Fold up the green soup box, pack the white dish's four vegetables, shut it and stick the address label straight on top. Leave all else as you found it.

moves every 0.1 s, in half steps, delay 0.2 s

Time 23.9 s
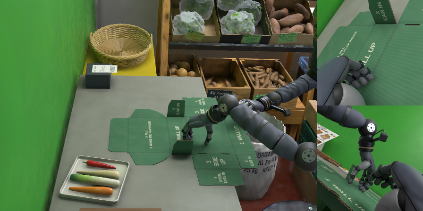C532 R599730599435557450454418465078t515500624i521593626m504593625r488594622l472595607e703718681 L555735573502600499585498447052t515487624i521419626m503420626r488419622l472417609e633703509

R473458498506508489500 Li501497500
R465460497508510488500t499504501
R461464496506510489500 L501526499
R453470497505508487500t498507501e464528443 Lt500501501
R445478496506508483500t498509502 Li500499500m501499500
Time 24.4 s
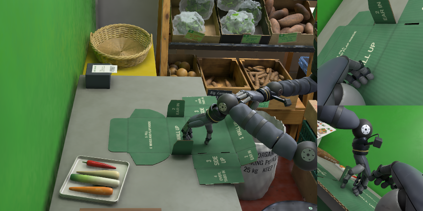C532 R593719599437566458445425464084t516494624i521593626m504593625r488594622l472595607e701723670 L555735573503600498585497447053t515486624i522418626m504418626r488419622l472417609e632703510

R439486493511510482500t498511502e433524442 Lm501500500
R435494492516516479500t498512502e421520445 Lt499502500
R435500492515520481500t498513501e418512453 Li500501500
R435506495510520485500t499513501e423504470 Lm501501500
R439514496508516488500e434500485 Lt500497500
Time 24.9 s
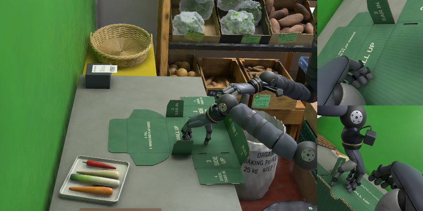C532 R581716599445579471430438465082t515496624i521593626m504593625r488594622l472595607e683729656 L554735573502600499585498447054t515487625i521417625m504418625r488419622l472417609e632703510

R443522498505514490500t500511501e442496494 Lt500492499i500504500m500502500
R452524498503512492500e450494502 Lt500489499i500505500m500503500
R460526498505510493500t501510500e459492508
R470524500503508494500e468492513 Lt500506500i500502500m500501500
R479518501e480494513
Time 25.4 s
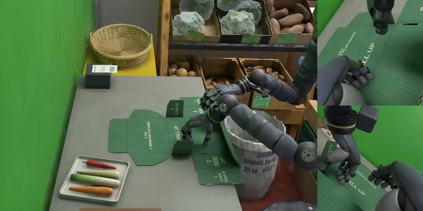C532 R569719598451586482419448472077t514501625i521593626m504593625r488594622l472595607e669728655 L554735573502600499585498447046t515479624i521418625m504419625r488419622l472417609e633703510

R484514501501502499500e488496511
R489514500 Li500503500
Li500504501m501503501
Rt500510501
Li501505501
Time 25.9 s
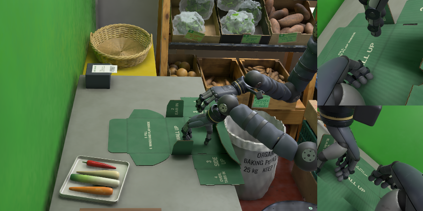C532 R567721599454587485416451474078t515500624i521593626m504593625r488594622l472595607e665727656 L554735573501600499585498447054t515487624i521418625m503418625r488419622l472417609e633703510

R504502502498494507500t500501503i500508500m500508500r500508500l500506497 Lm501503500
R525482504497484514500t500495501i500513498m500513500r500513500l500508496
R548460510494476514500t500491499i500510498 Lm501503500
R561446522494476508500t500489498l499506497 Li500504499
R561456542499478496500t499491497
R557486564505478479500t499494498
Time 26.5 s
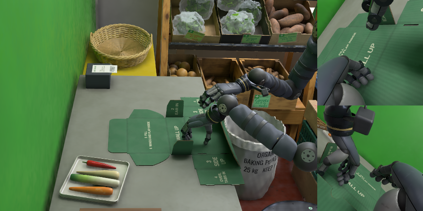C532 R574714600450583477424445466096t516494625i521605624m504605626r487606622l472601604e670725669 L554735573501600499585499447052t515487624i521419626m504420625r488419622l472417609e633703509

R555510580511478468500 Li500505500
R556518587510478464500t500499500
R555520588510478464500
R553520587511478462500 Lm500500501
R552520585513480464500
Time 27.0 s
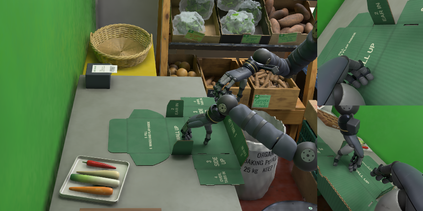C532 R593713621478594475422467447096t515487623i521605624m504606625r488606622l472604602e673706700 L554735573501600499585498447052t515487624i521419625m504421625r488419622l472417609e633703510

R553520587513480464500e530398573 Li500505501
R547524574508482468500
R532534552505486476500 Lm500500501
R516532532505492485500 Lm500500501
R505518514
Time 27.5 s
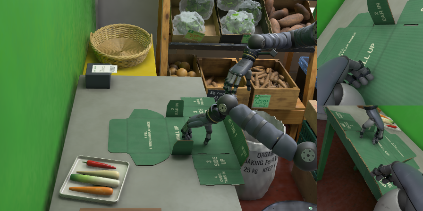C532 R606718640508598481426493433096t515487623i521605624m504606625r488606622l472604602e680683717 L554735573501600499585498447052t515487624i521419626m504420625r488419622l472417609e633703510

Lm500499501
hold
Li500505499m500499500
Lm500499500
Li500506499
Lm500498501
Li500506500
